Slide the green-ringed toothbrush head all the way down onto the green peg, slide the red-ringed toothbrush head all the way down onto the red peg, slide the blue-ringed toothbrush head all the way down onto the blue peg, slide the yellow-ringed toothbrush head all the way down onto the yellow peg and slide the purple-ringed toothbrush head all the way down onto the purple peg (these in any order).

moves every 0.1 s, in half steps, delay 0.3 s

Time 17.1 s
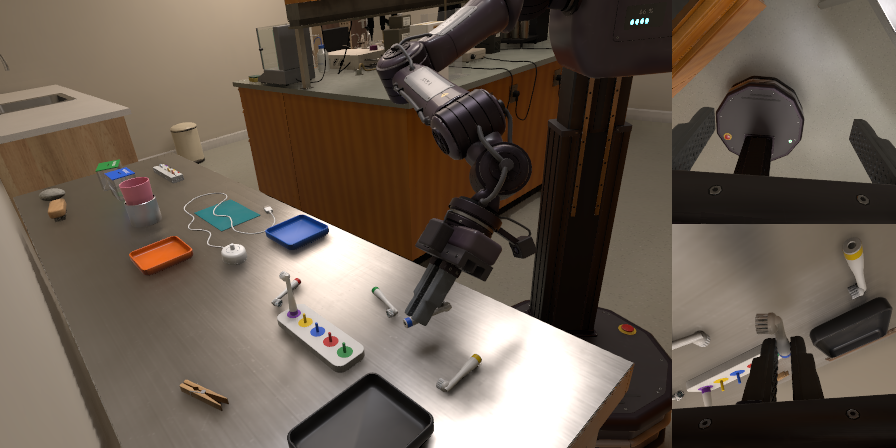C526 R515594363442571461524468408010e531533467 L615534381500600500401500511110e678463424

R464486514443566456500
R464488514445564456500
R464490514447564455500
R464492514445566453500
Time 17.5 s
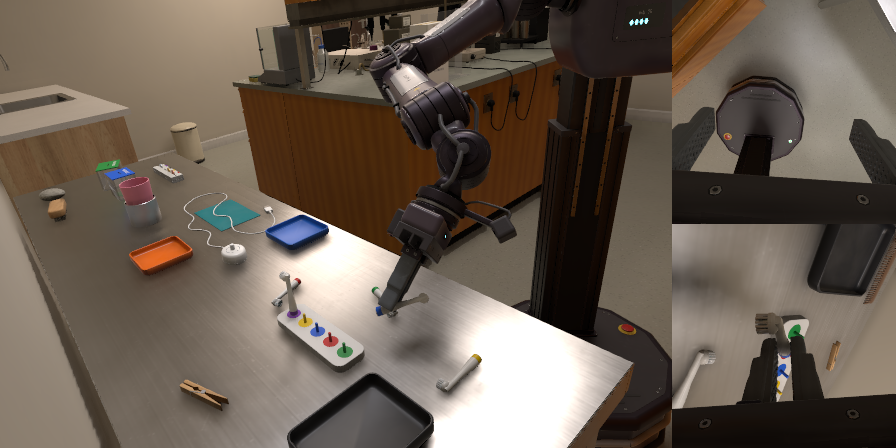C526 R507591366445572457465434434010e529534474 L615534381500600500401500511110e678463424

R464494514445566453500
R463494513446564452500
R461496512448564450500
R461502512449564452500
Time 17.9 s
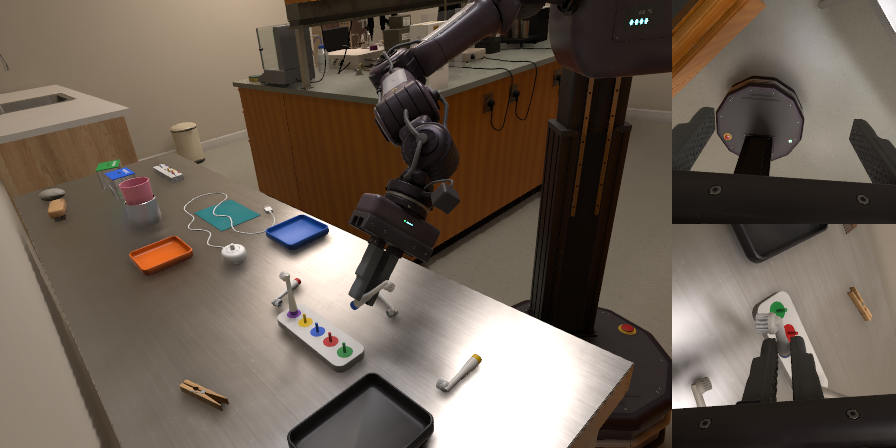C526 R498589368448572454422438491010e530538481 L615534381500600500401500511110e678463424

R464510506457556458500
R467514501468544467500
R479512497480524480500
R493510496
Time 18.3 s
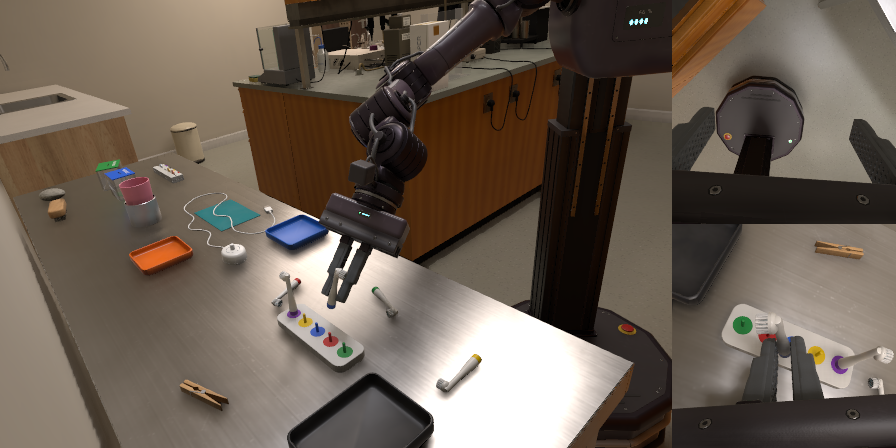C526 R489589371451571450417478551010e534545484 L615534381500600500401500511110e678463424

hold
R502498501
hold
R503496503500502500500
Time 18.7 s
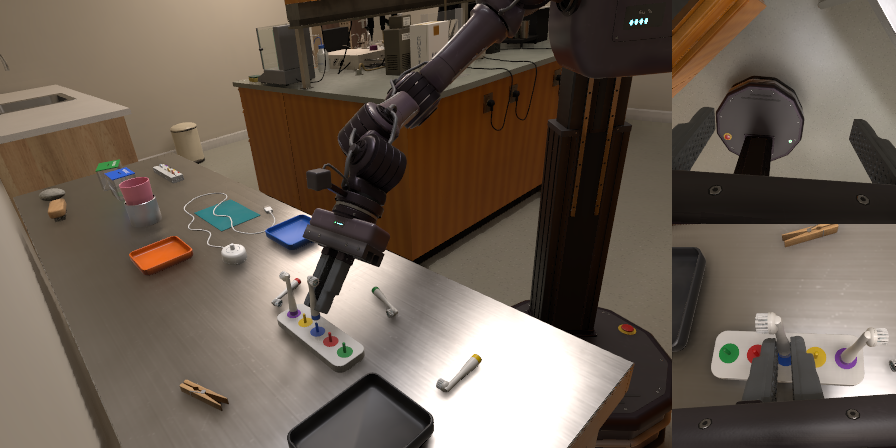C526 R484593370453571448427501569010e537550483 L615534381500600500401500511110e678463424

hold
hold
R502500501
R502504501
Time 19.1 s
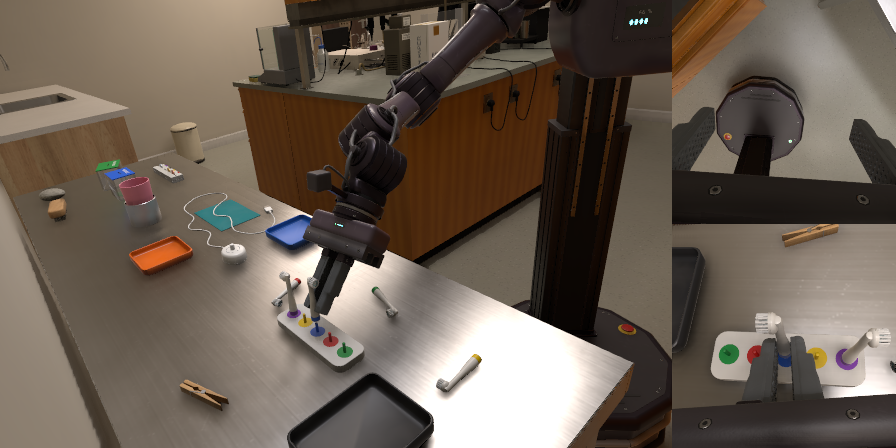C526 R484593370452571449428501569010e537550483 L615534381500600500401500511110e678463424

R503506503
R503506503
R503510503
R503510503
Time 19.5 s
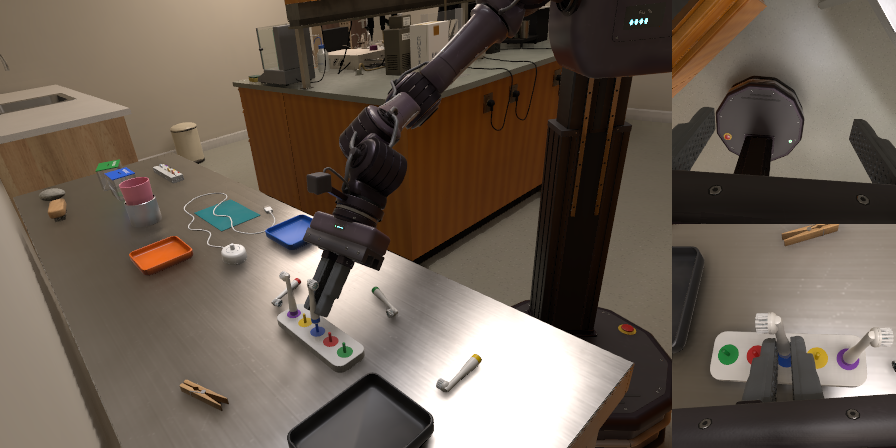C526 R484593370452571449428501569010e537550482 L615534381500600500401500511110e678463424

R503510503
R503508503
R503508503
R503506503
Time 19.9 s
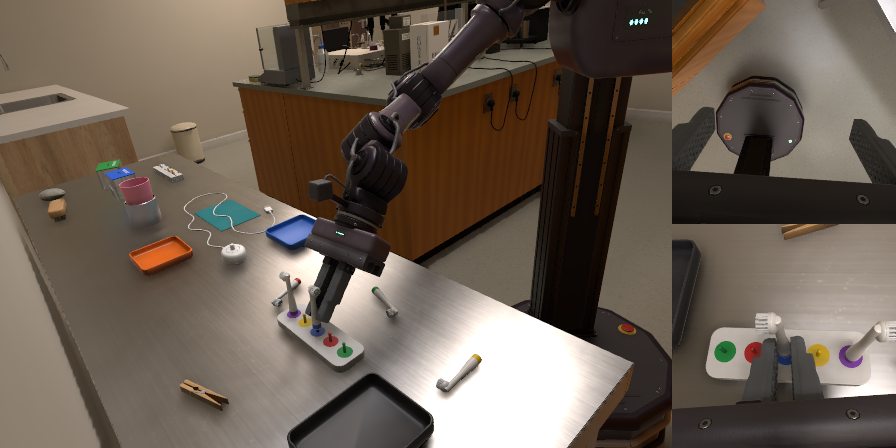C526 R484596370452571449428501569010e538550483 L615534381500600500401500511110e678463424

hold
hold
R502500504500500500514
R502500504500500500506
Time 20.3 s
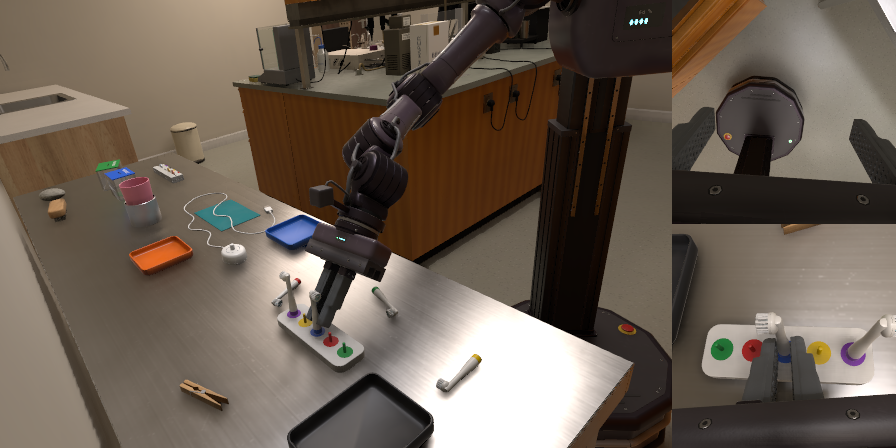C526 R484598370452571449428501569010e538551483 L615534381500600500401500511110e678463424

hold
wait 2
R502496501
R505490504
R511484509
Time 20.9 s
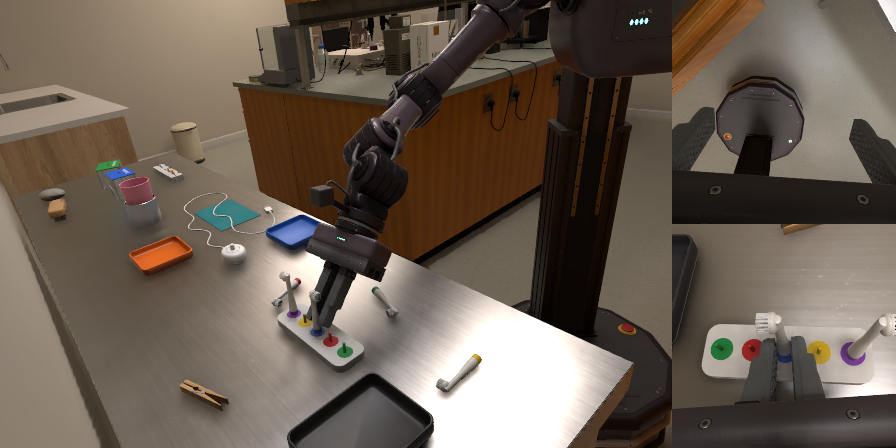C526 R484598370452571449428501569016e538551483 L615534381500600500401500511110e678463424

R517476517e494494513
R523464525
R531462532513490500514
R540468537531474500500
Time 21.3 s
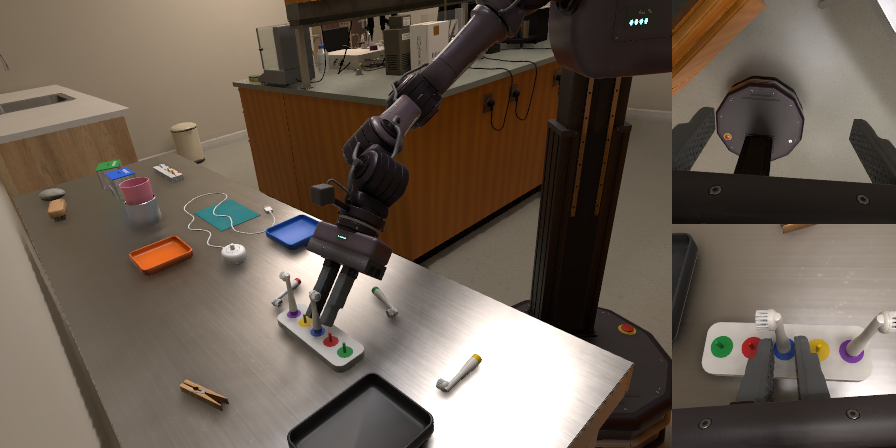C526 R484597370452571449428501569016e538551484 L615534381500600500401500511110e678463424

R540474537545460499500
R540484534552452497500
R532492527545456496500
R523496519532466496500
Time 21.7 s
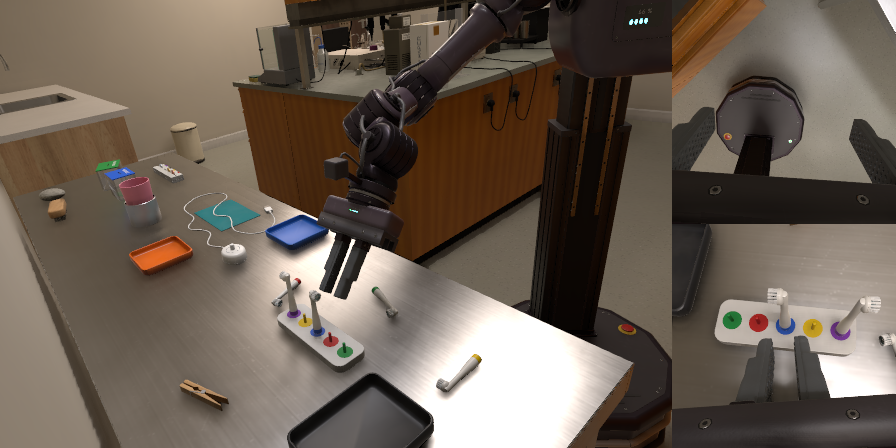C526 R491590377456576452422494562016e536549487 L615533381500600500401500511110e678463424

R517498514524474497500
R517496511520478496500e492470467
R516496509518478494500e477448475
R515496510518476494500e465426483
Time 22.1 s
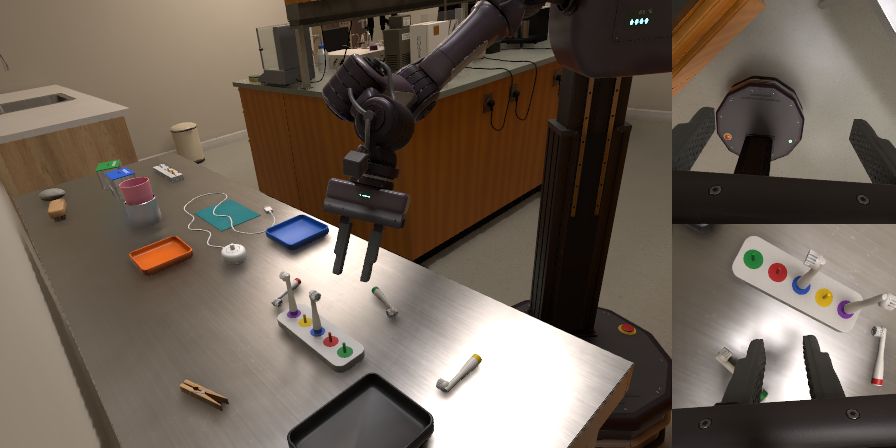C526 R497588382470590467407480531030e535545476 L615534381500600500401500511110e678463424

R515500516519474493500e467422483
R517502517519474493500e477426478
R517502517519472493500e486432473
R517504517521470491500e496440465
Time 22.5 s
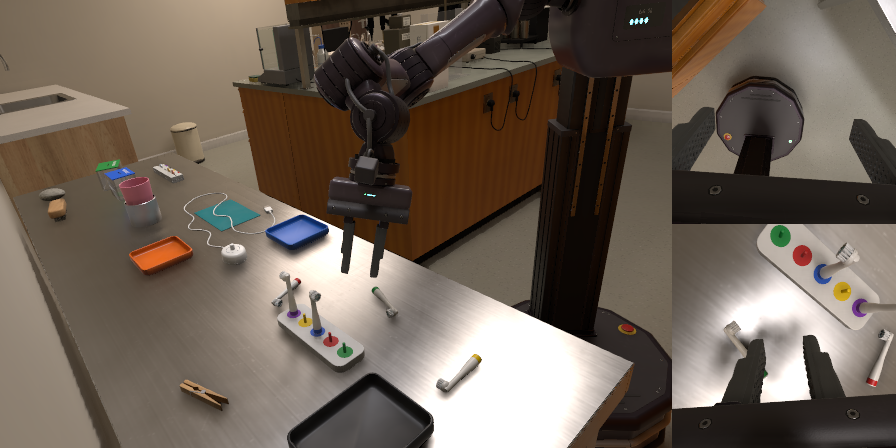C526 R500588384478595476402480510030e530535472 L615534381500600500401500511110e678463424

R520510517522466487500e505448454
R521516518523462485500e513452448
R519516518519464487500e514462449
R511518512512476492500e517484459
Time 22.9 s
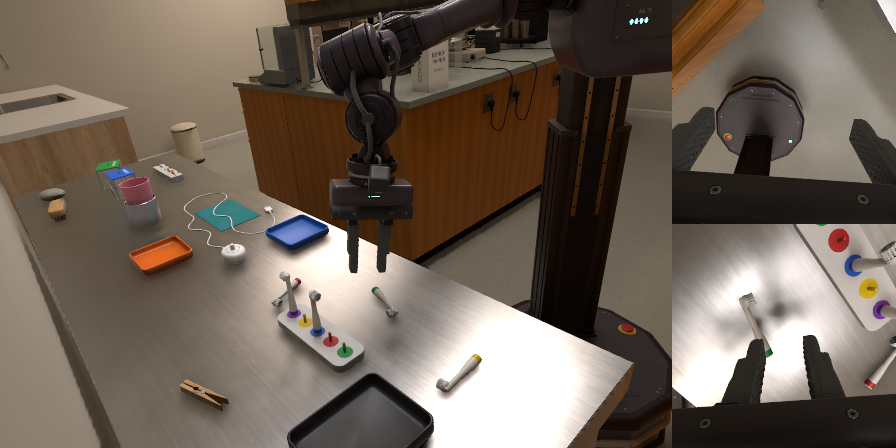C526 R503590387488598487402487487030e526519468 L615534381500600500401500511110e678463424

R506518508505490497500e512496471
R505510507e507504485
R503500505500500500500e505504488
hold
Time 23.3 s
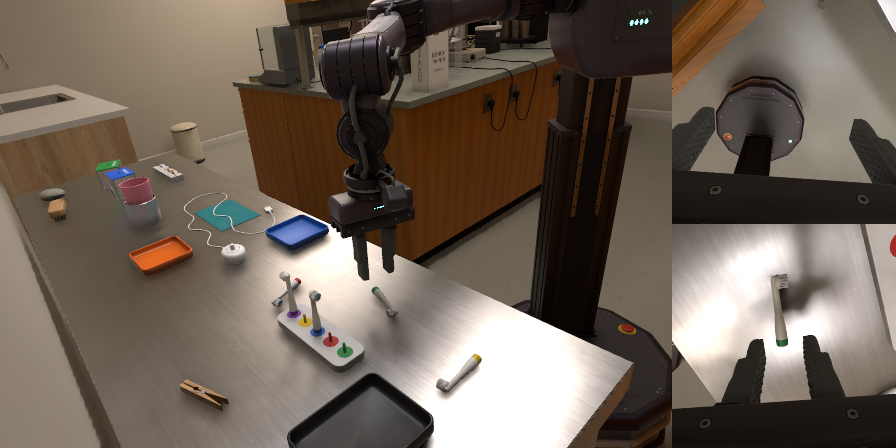C526 R506594389499600499407499463030e528512459 L615534381500600500401500511110e678463424

hold
R506512502
R505526504
R503532505
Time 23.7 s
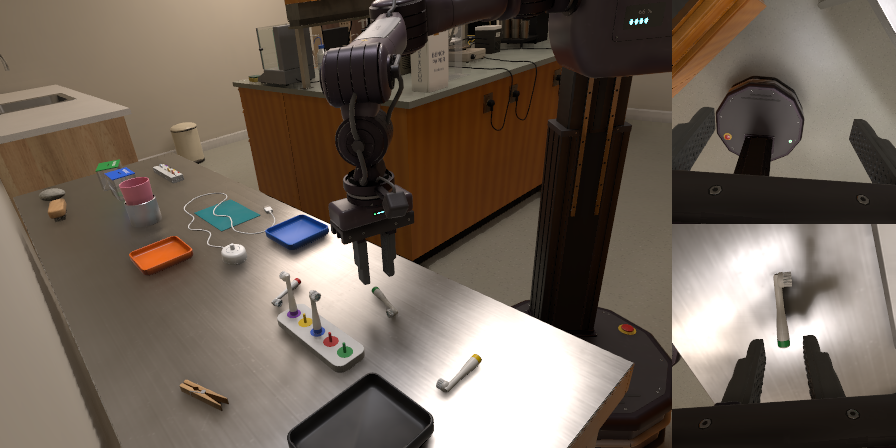C526 R506595390500600500408500462030e529511459 L615534381500600500401500511110e678463424

R503532503
R503526503
R503514503500498500500
R505506504
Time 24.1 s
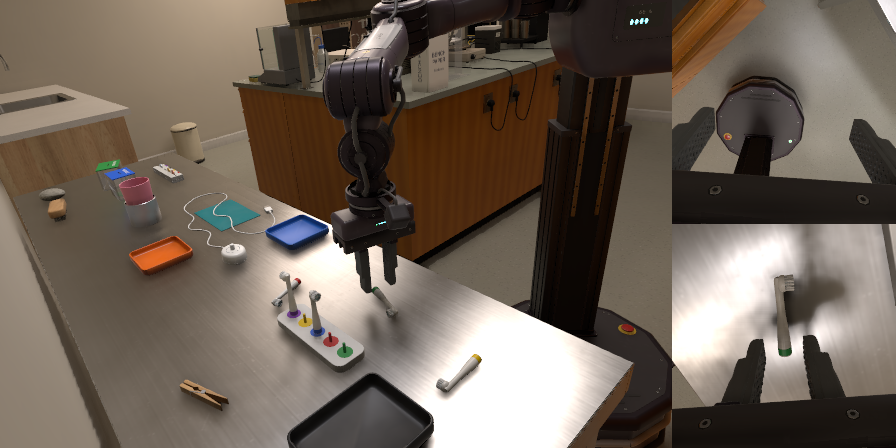C526 R507600390500600500408500462030e529513458 L615534381500600500401500511110e678463424

hold
hold
R502496504500502500470
hold
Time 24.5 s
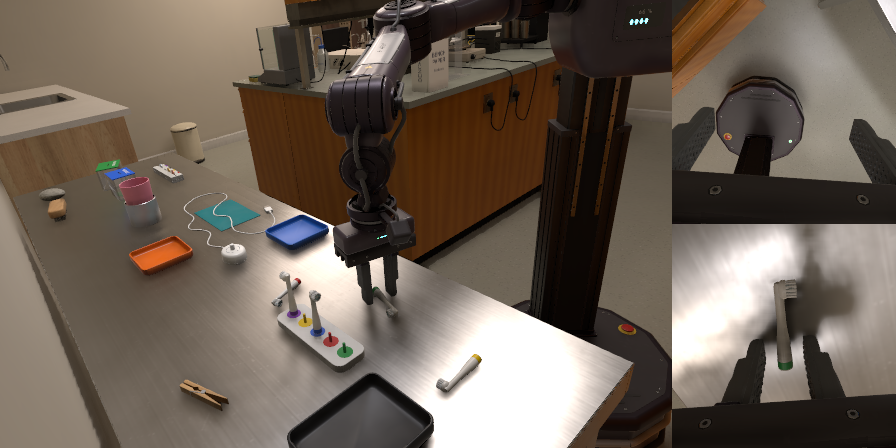C526 R507604390500600500408500461030e530515457 L615534381500600500401500511110e678463424

hold
hold
hold
hold
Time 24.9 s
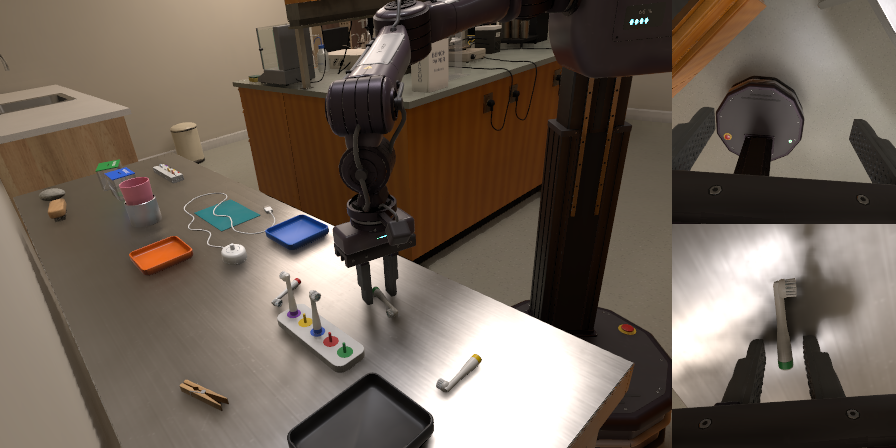C526 R507604390500600500408500461030e530515457 L615534381500600500401500511110e678463424

R503498503
hold
hold
hold
hold
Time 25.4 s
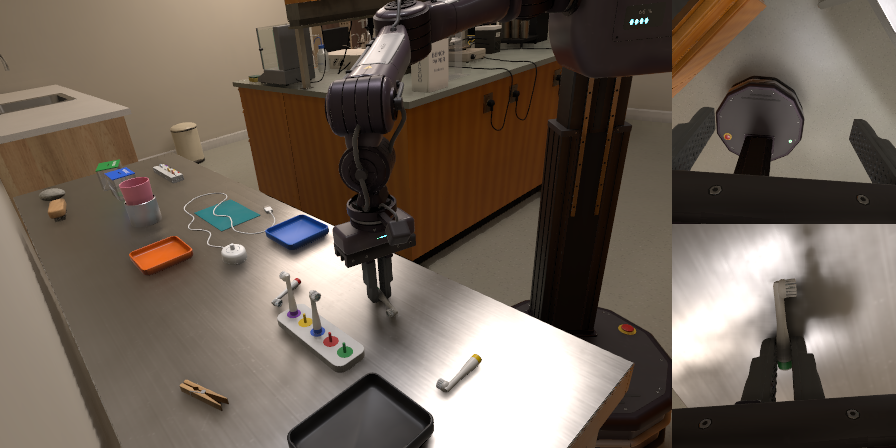C526 R507604390500600500408500462011e530515457 L615534381500600500401500511110e678463424

hold
hold
R505498504
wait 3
R502494504
R502488504
R505476504500498500500
R510468503500492500500
R529464503499466502500
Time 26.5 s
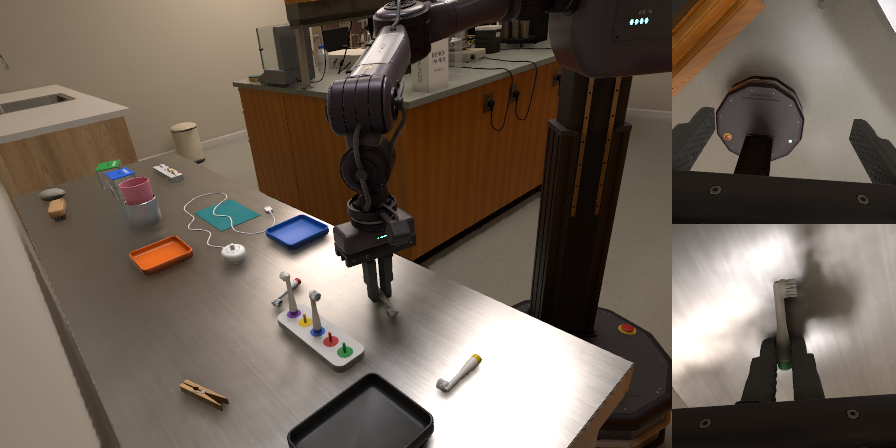C526 R507604390500600500408500462011e530515457 L615534381500600500401500511110e678463424

R547468503500440500500e493474505
R558488502500426500500e497468503
R558508502500426500500e501476496
R541522504500448500500e503492490
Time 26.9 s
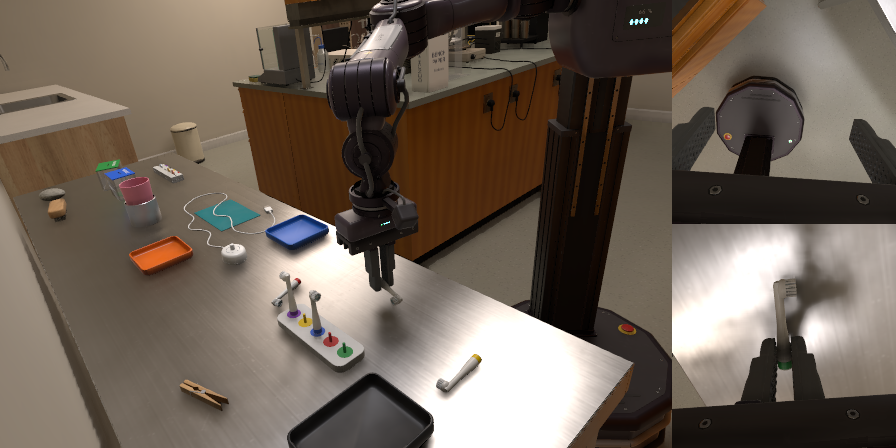C526 R509598390500600500413500451011e528513460 L615534381500600500401500511110e678463424

R523526504500472500500
R510524503
R505518504
R502510501
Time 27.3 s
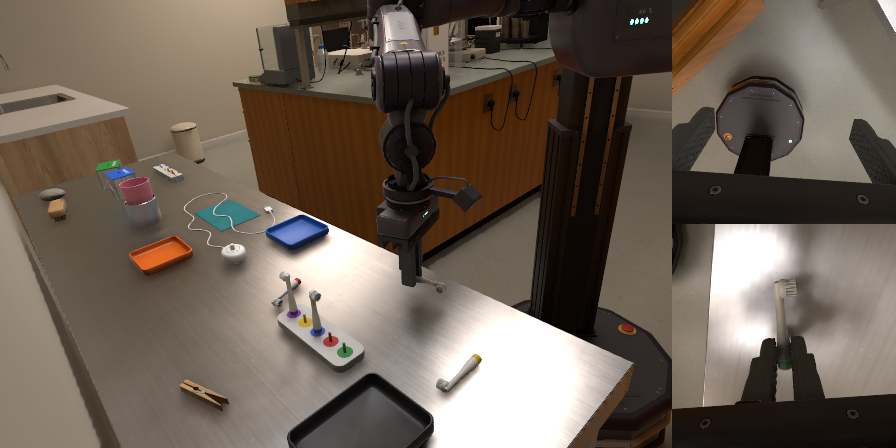C526 R520599391500600500445500417011e527508461 L616534381500600500401500511110e678463424

R503504503500500500515
R503502503
hold
hold
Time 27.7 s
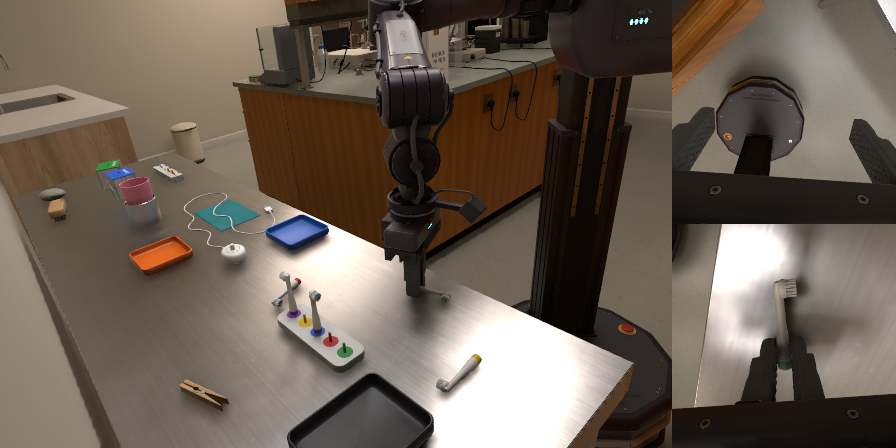C526 R521604391500600500451500413011e528509460 L615534381500600500401500511110e678463424

hold
hold
hold
hold
R503496503
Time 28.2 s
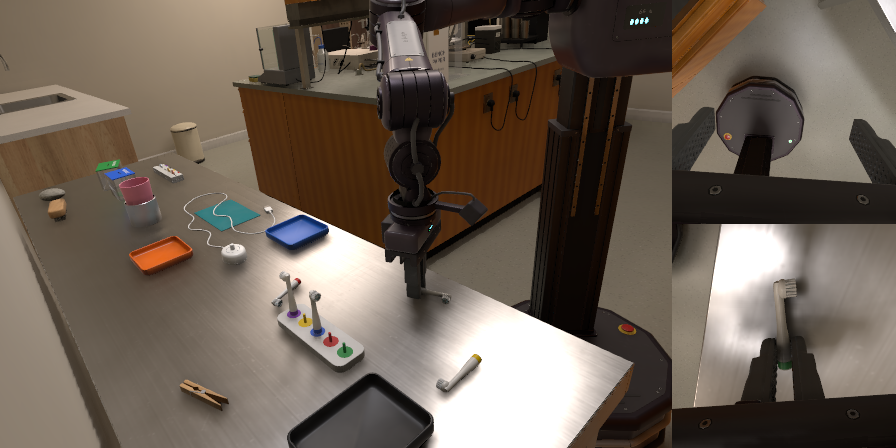C526 R521604391500600500451500413011e528509460 L615534381500600500401500511110e678463424

R503494503
R503490503502500507500
R502490504512500523500
R503492503522498539500e538494427
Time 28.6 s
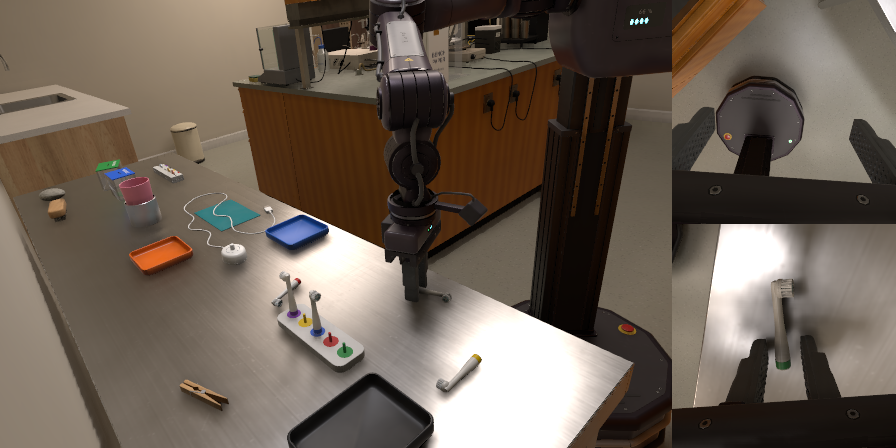C526 R521604391500600500451500413026e528509460 L615534381500600500401500511110e678463424

R504492501529498549500e562486403
R503492500530500552500e581484393
R502492501530500554500e602492392
R499492504527500552500e615502399
